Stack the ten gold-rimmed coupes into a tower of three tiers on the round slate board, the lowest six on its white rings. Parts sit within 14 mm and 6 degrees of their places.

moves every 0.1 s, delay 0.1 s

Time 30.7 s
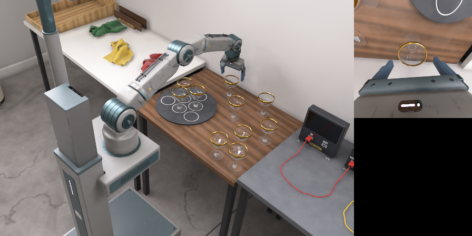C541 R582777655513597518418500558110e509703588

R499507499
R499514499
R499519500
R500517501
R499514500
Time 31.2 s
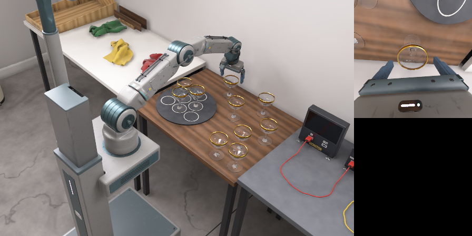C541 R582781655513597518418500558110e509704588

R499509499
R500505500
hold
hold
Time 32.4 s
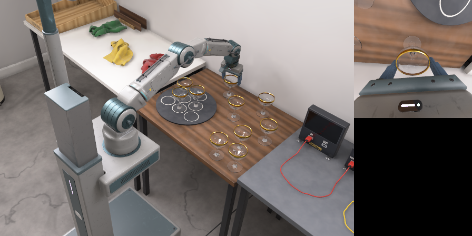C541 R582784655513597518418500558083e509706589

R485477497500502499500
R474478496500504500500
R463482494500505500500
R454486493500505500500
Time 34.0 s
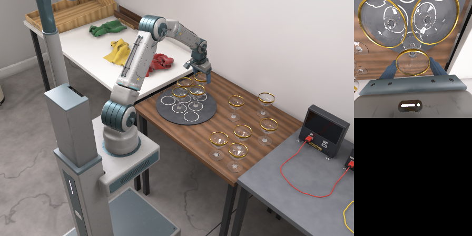C541 R541778648517597516431500572083e480674586

hold
R499505499
R498510498
R498512498
R499509499
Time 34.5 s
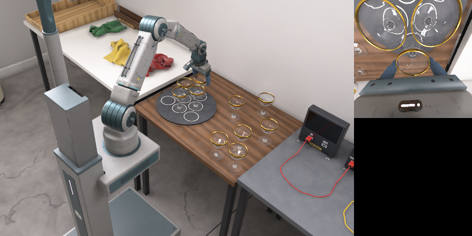C541 R541781648517597516431500572083e481674586

R499506499
R500504500500500500527
hold
R500501500
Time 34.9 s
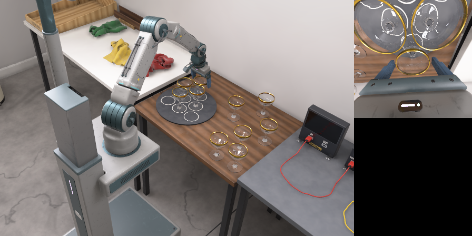C541 R541783648517597516431500572110e481675587

hold
R500498500
R500490500
R501480500500499500500
R504475497499497500500
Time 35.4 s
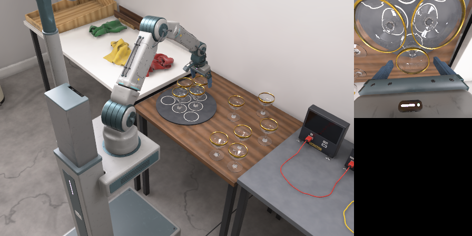C541 R541781648517597516431500572110e481675587

R509475494498493501500e502492490
R517479488498488502500e511495488
R523483482497485503500
R529488475496483503500
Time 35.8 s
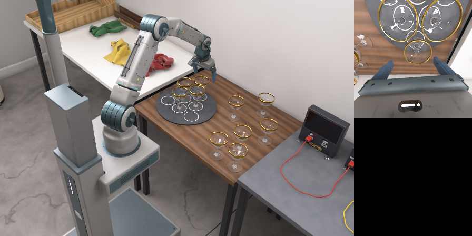C541 R545772644513598515423501563110e482672583

R533492471496483503500
R536496466496483503500
R538497463496483502500
R537499461495483502500
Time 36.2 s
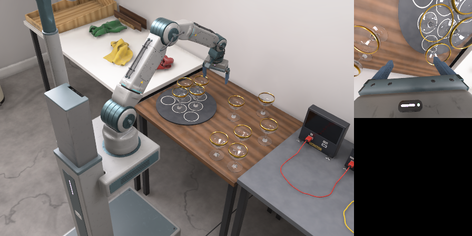C541 R559769632506599512410500543110e493673576

R536500461495483502500
R536502461495483501500
R534505462496483501500
R529509466495483501500
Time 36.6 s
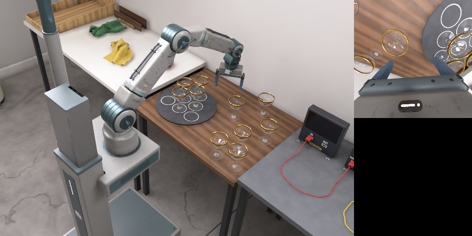C541 R573769616501600506402500520110e503676570

R524513471495484501500
R515515482496486500500
R507514491497490500500
R501510498
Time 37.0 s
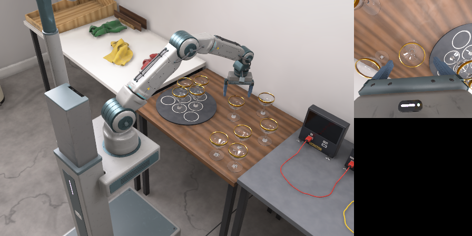C541 R582774606499600500400499499110e511682566

R500507500
R500503500500500499500
hold
hold
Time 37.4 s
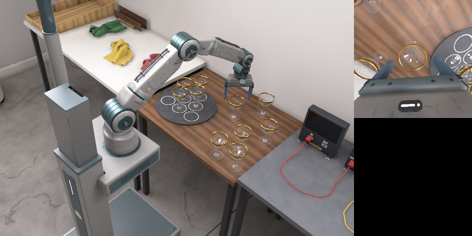C541 R582777606500600499400500497110e512683567

hold
R500507500
R500514500
R500519500
R500518500
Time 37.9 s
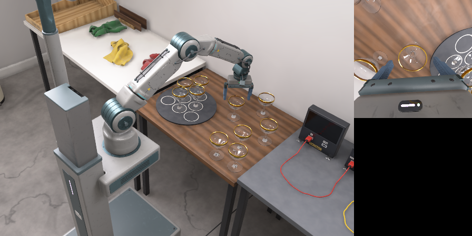C541 R582779606500600499400500497110e513684567

R500514500
R500509500
R500505499
hold
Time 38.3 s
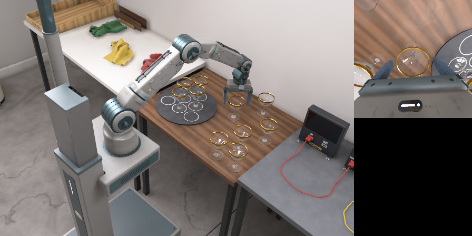C541 R582785606500600499400500497110e514686568

R500500500
R500499500500500500460
R500499500500500500460
R500500500500500500460
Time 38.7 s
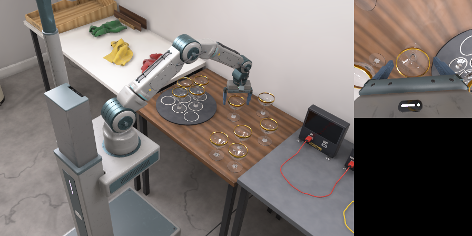C541 R582785606500600499400500497095e514687568

R500500500500500500490
R500498500500500500490
R500488500500500500490
R500474500500499500500
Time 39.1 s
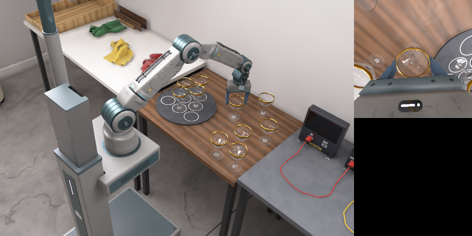C541 R582785606500600499400500497083e514687568

R500462500500497500500
R499457501500495500500
R497456501500492500500
R495457502500490500500
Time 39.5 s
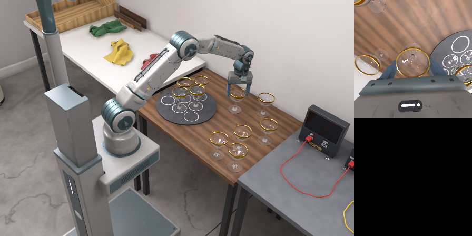C541 R582770606500600499400500492082e512682566

R492461503501489500500
R488467504500488500500
R483473505500488500500
R478478508500488500500
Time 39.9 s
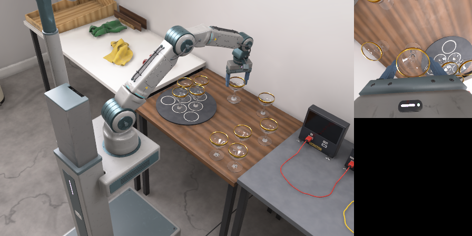C541 R578756607500600499403500476082e507675563

R474484510500489500500
R468488511500489500500
R462489513500488500500e475482500
R457489514500488500500
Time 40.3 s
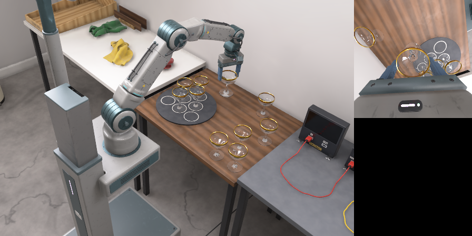C541 R567750612500600499408500461082e500668561

R451490517500488500500
R447490518500489500500
R444490518500489501500
R443490519500488501500
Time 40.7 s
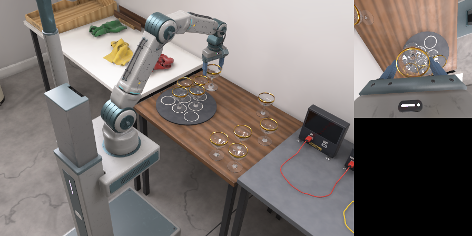C541 R547746618501600499416500446082e489661560

R443490519500488500500
R443490520500488500500
R443491519500489500500
R443493519500489501500
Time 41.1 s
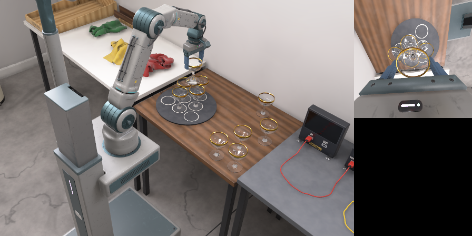C541 R524742626500600499426500433082e478655558

R443498519500488501500
R444505519500488500500
R450517518500489500500
R458527515500489500500
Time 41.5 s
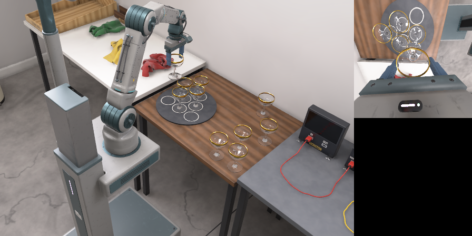C541 R501743634501600499438500422082e470653558

R472538510500488501500
R483546505500488501500
R499552500500489500500
R510554497500489500500
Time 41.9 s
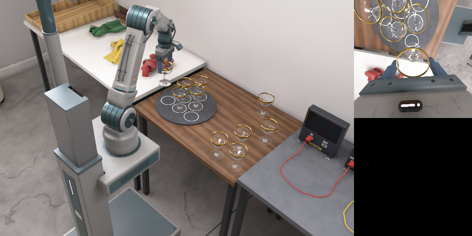C541 R491759638500600499451499413082e470655564

R512548496500491500500
R508538497500493500500
R503522499
R501510500
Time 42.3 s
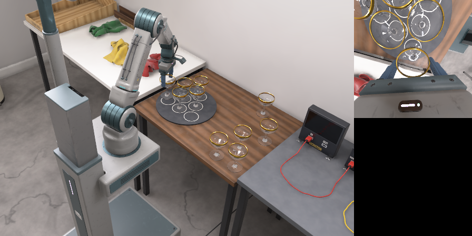C541 R495777636500600499462499407082e476661572

hold
hold
hold
R501505499
R502510499
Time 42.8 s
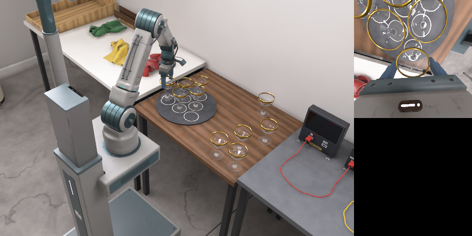C541 R495778637500600499462499407082e477662573

R502512499
R502509500
R501506500
R500504500500500500527
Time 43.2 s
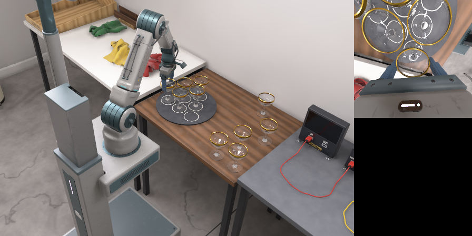C541 R495783636500600499462499407082e478664575

hold
hold
hold
R500498500
R500488500
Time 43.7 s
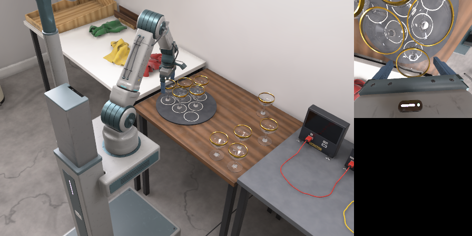C541 R495784636500600499462499407109e479665575

R500478499
R500472492500502500500
R501473483500505500500
R506480473500509500500
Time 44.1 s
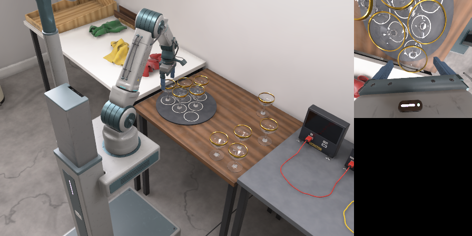C541 R495777635500600499461499408109e477661571

R513487465500512500500
R523495458500514500500
R531499455500514500500
R536501453500514500500
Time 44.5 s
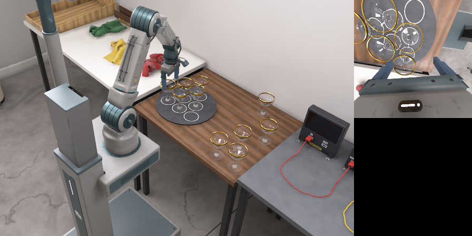C541 R500771622500600499448500415109e475655561

R538501453500514500500
R538501452500513500500
R537501452499513500500
R537500452499513500500
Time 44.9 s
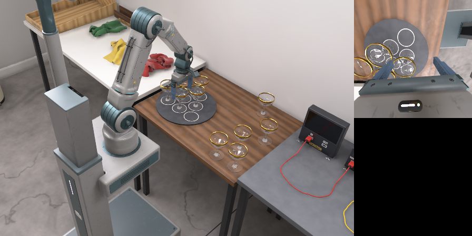C541 R515771603500600500432500426109e477652552

R535500451500514500500
R534500449500514500500
R532499448500514500500
R530499448499513500500
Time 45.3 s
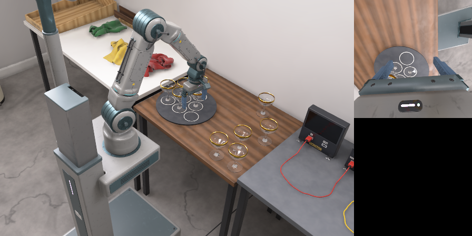C541 R529771583500600500419500441109e480651545

R530498447499513500500e506499488
R530498447499514500500
R529498447500514499500
R527499449500513499500
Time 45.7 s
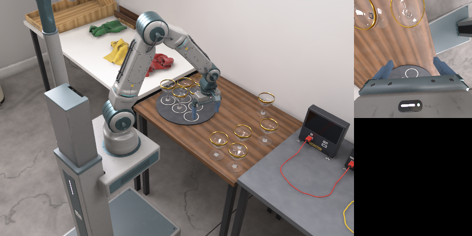C541 R541770562499600500410499457109e483651539

R525499451500513500500
R521504458499514500500
R517509466499513500500
R511514480500511500500
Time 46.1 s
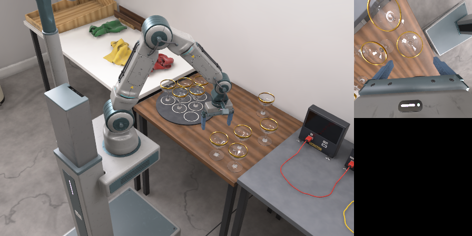C541 R551771543499600500403499475109e487652534

R505515491500508500500
R502511497
R500506499
R500502500
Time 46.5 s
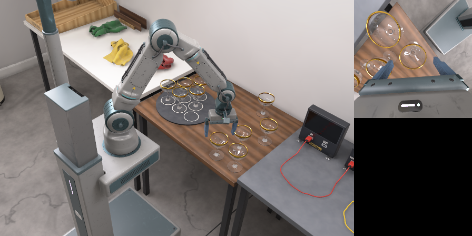C541 R554776537499600500401499486109e493655534

hold
hold
R500500500500501500500
hold
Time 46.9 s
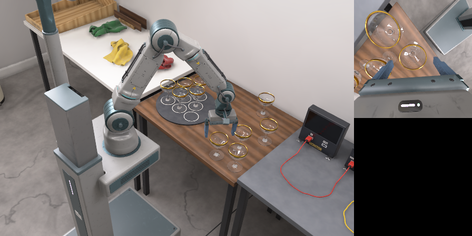C541 R554776537499600500401499486109e493655534

hold
R500507500
R500514500
R500519500
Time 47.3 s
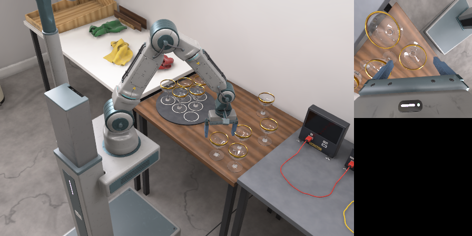C541 R554777537499600500401499487109e494655534

R500518500
R499514500
R499510500
hold
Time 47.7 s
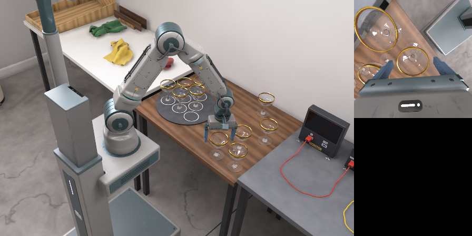C541 R554784537499600500401499487109e498658535

hold
hold
R501500500500500500460
R501500500500500500460
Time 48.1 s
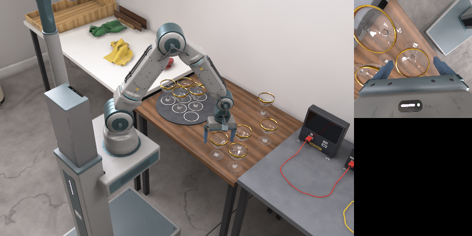C541 R554785537499600500401499487109e499659535

R500500500500500500460
R499500500500500500490
R500494500500500500490
R500483500500500500490
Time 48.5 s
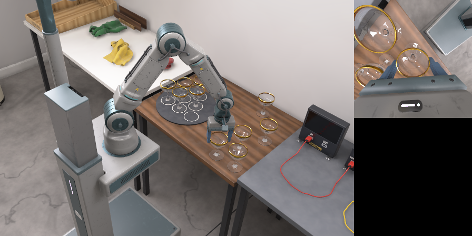C541 R554785537499600500401499487082e499659535

R499476504
R495476510500499500500
R491482522500498500500
R486488534500497500500
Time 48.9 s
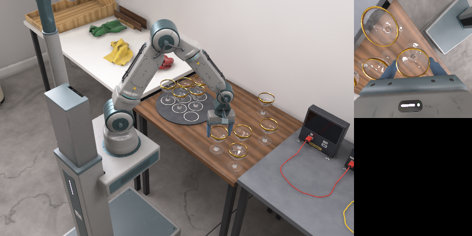C541 R553777540499600500401499487082e493655534

R481493545500497500500
R478496552500497500500
R477496555500497500500
R476496556500497500500
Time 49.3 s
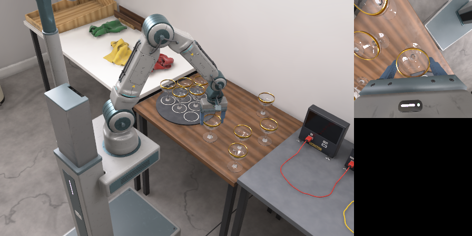C541 R545774558500600499402500482082e487653539

R476496556500497500500
R477496556501497500500
R477496556501497501500
R476496556500497501500
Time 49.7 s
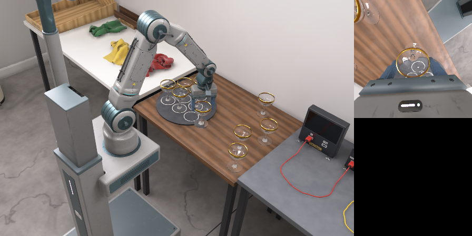C541 R536773581500600499402500478082e483653547

R478499551500497500500
R481505542500497500500
R488511528501497500500
R494514515
